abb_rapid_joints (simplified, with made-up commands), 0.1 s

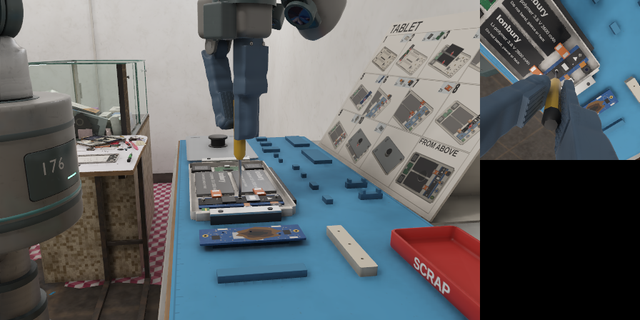R joints 19 37 96 0 48 107, 577 -193 119, -1 0 -100, 81 -59 0, 12. Torso joints 246. Base. Camera 675 -641 203, -21 94 -26, 98 22 0
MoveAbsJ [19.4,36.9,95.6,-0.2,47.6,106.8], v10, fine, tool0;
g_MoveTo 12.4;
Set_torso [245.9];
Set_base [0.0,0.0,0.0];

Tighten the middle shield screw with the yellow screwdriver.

MoveAbsJ [19.5,37.0,96.2,-0.6,47.0,137.0], v30, fine, tool0;
g_MoveTo 3.3;
Set_base [-0.1,0.0,0.0];
